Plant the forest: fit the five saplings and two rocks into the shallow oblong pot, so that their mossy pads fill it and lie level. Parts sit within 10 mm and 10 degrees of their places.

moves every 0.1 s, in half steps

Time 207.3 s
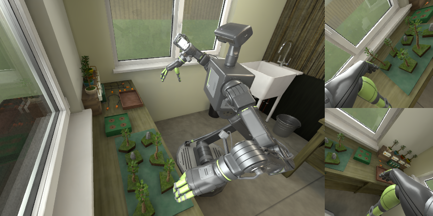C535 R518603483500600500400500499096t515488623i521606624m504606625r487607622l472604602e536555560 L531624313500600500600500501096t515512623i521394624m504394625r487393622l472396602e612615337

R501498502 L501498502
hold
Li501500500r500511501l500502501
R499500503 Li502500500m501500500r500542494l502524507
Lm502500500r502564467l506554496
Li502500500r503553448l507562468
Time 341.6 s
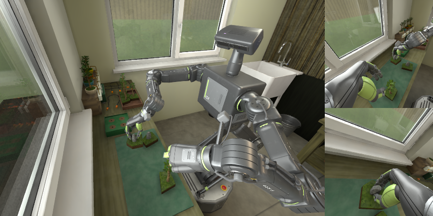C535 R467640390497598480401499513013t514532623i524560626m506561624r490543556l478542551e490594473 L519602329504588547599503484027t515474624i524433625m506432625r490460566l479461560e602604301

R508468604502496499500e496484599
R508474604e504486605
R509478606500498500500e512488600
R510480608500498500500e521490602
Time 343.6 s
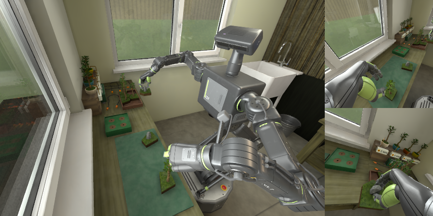C535 R471630505498598481400499505013t515532624i524560626m506560624r490543556l478542551e556586560 L519602329504588547599503484027t515474624i524433625m506432625r490460566l479461560e602604302

R486502605501496502500e545500503
R484506602e530500502
R478508603e519502501
R474510600503498501500e503504501
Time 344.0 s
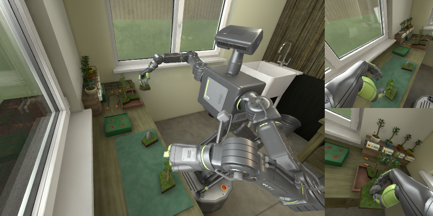C535 R467632528497598481400498503013t515532624i525560626m506560624r490543556l478542551e564587561 L519602329504588547599503484027t515474624i524433625m506432625r490460566l479461560e602604302

R465514596503496501500i495481492
R458520591501496502500
R447528583501496502500
R436532568503496501500
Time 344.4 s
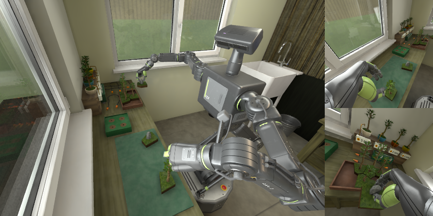C535 R458637549497598482400498501013t515532624i524560626m506559624r490543556l478542551e558588560 L519602329504588547599503484027t515474624i524433625m506432625r490460566l479461560e602604302

R422540546503496501500
R416546525503496501500
R419546500503496501500
R428544484503496501500
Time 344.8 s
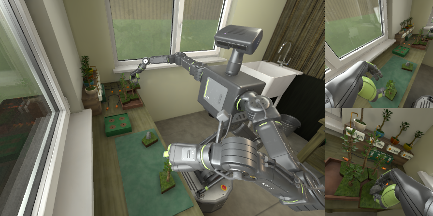C535 R441647556498598482400498497013t515532624i524560626m506559624r490543556l478542551e538589555 L519602329504588547599503484027t515474624i524433625m506432625r490460566l479461560e602604302

R450534479504496503500
R473522483
R491508491501498502500
hold
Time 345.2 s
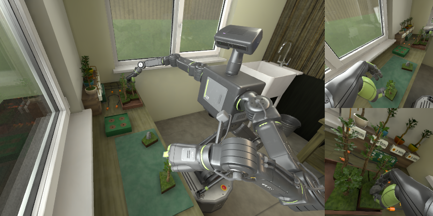C535 R433653552498599484400497495013t515532624i524560626m506559624r490543556l478542551e529590551 L519602329504588547599503485027t515474624i524433625m506432625r490460566l479461560e602604302

R502496499
hold
hold
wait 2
R504494498
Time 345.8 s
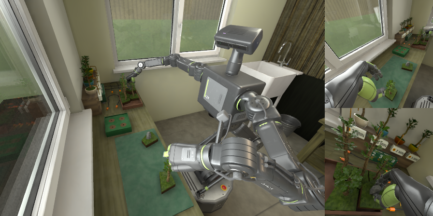C535 R433654553497599484400496495013t515532624i524560626m506559624r490543556l478542551e529590551 L519602329504588547599503484027t515474624i524433625m506432625r490460566l479461560e602604302

R504494495
R503492494
hold
R502494499
hold
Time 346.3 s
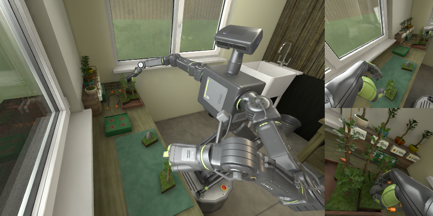C535 R433653552497599484400496495013t515532624i524560626m506559624r490543556l478542551e530590551 L519602329504588547599503484027t515474624i524433625m506432625r490460566l479461560e602604302

hold
R503498501t503524491i496480491m500493497
R504500500503498501500
R504504500505496502500
R505508502
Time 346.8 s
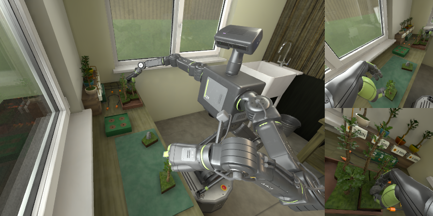C535 R433654552497599485400496493012t514532624i525560625m506560624r490543556l478542551e530590551 L519602329504588547599503484027t515474624i524433625m506432625r490460566l479461560e602604302

R504512500
R502514499501500502500
R502514499
R503514501
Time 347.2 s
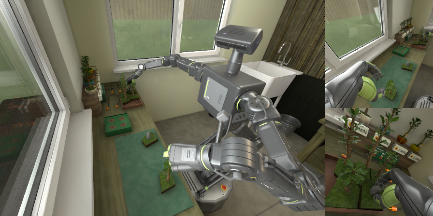C535 R433658552496599486400495493012t514532624i525560625m506559624r490543556l478542551e530591551 L519602329504588547599503484027t515474624i524433625m506432625r490460566l479461560e602604302

R502512499
R502510499
R502506499
hold
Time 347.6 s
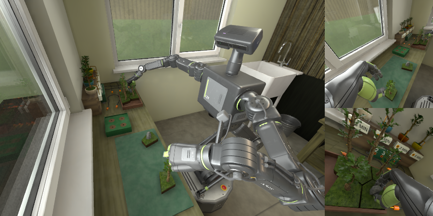C535 R433661552496599486400495493012t514532624i525560625m506559624r490543556l478542551e529591550 L519602329504588547599503484027t515474624i524433625m506432625r490460566l479461560e602604302

R502496499t506524491i495480491
hold
hold
Rt503515495i500487495m500496498 L493510499500502500500
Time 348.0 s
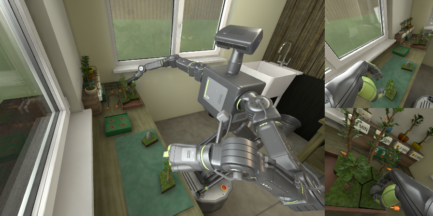C535 R433661552496599486400495493013t515532624i520561625m505559624r490543556l478542551e529591550 L519602329504588547599503484027t515474624i524433625m506432625r490460566l479461560e602604302

Rt500503499i502497499m500499500 L482524500502506499500
R503496501t499499500i502501500m500502500 L469546501504512498500
R503492501t499497500i501503500m500505500 L461564498505518497500
R501484502t500493500i501509500m500509500r500499501l500499501 L456578494505524497500
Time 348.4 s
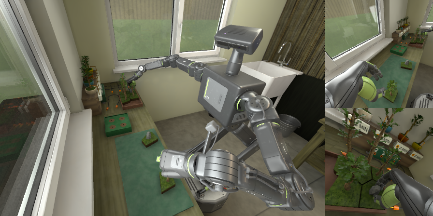C535 R433661553496599486400495493017t514530624i522563626m505561624r490543556l478542551e529591550 L512611329510587548597503476027t515474624i524433625m506432625r490460566l479461560e595609303

R499474503t501490500i501511500m500510501r500499502l500499504 L457588491505528497500
R500466504t501493500i501508500m501508501r500498506l500499503 L462592493507530496500
R501462506t501497500i501503500r500499504l501498506 L469594496506528494500
R502458508r500497504l500500503 L478596501504528495500
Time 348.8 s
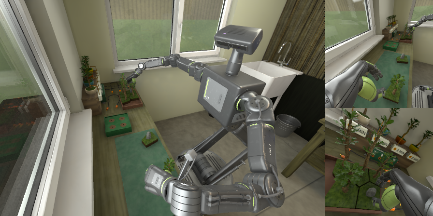C535 R433655554496599486400495493035t515521624i523572625m506571625r490541560l478540555e530590551 L504631328523584549590501456027t515474624i524433625m506432625r490460566l479461560e582616309

R506454506m500501501r500499505l500500503 L486596508504526495500
R516456500l500500502 L497586515503522496500
R532458492l501499502 L506576520503520496500
R555454484l501500501 L509554518502516499500
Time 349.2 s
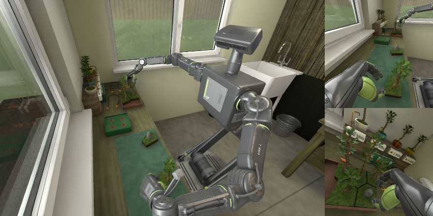C535 R436646554496599486400495493035t515522624i524572625m506572626r490540565l478539559e535589554 L502650331534581547581500441027t515474624i524433625m506432625r490460566l479461560e574621315

R574452474r500500501l501500501e577500529 L509530513502510499500
R584456462499500498500e584506526 L508512507e500504500
R586466454
R580480442 L502498499
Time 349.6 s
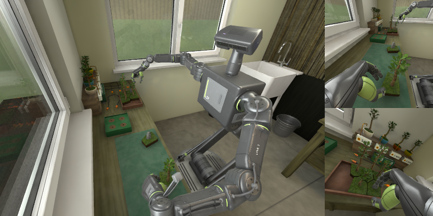C535 R453638547496599486400495493035t515522624i524572625m506572626r490540566l479539559e553589559 L504654333537581546578500437027t515474624i524433625m506432625r490460566l479461560e573622316

R575496433
R568508423
R561514418e539500504
R556516414e526500502
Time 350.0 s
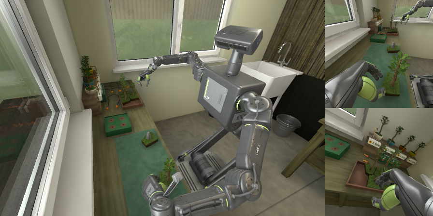C535 R467639531496599486400496493035t515522624i524572625m506572626r490540566l479539559e565588561 L504655333537581546578500437027t515474624i524433625m506432625r490460566l479461560e573623316

R553514413e519500501
R551508421e514498501
R547504432e509500500
R537498451499500498500e507502501
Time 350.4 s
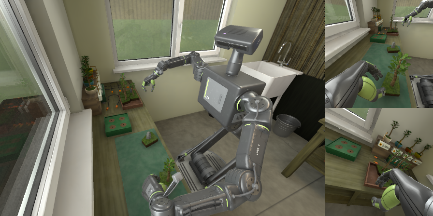C535 R478641514496599486400495493035t515522624i524572625m506572626r490540566l479539559e569588561 L504655333537581546578500437027t515474624i524433625m506432625r490460566l479461560e573622316

R526498468
R512496484
R504498495
R502498499
hold
